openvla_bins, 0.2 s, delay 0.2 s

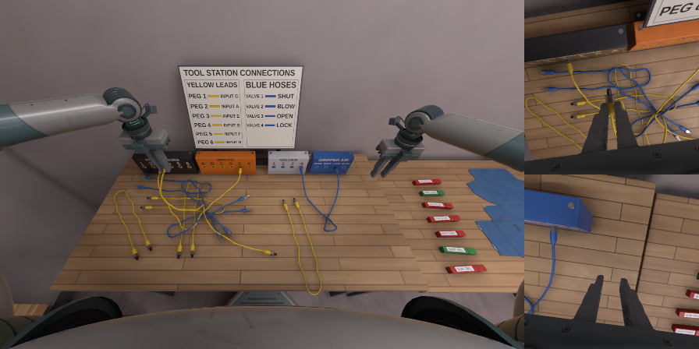R 475 -3 740, 0 61 79, 100 1 0, 30. L -363 -23 679, 1 61 79, 100 0 -1, 12. Base. Head 0 52. Camera 701, 0 -61 -79

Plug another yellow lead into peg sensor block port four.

128 128 128 128 128 128 60 117 136 157 129 129 128 1 128 128 128 128 128
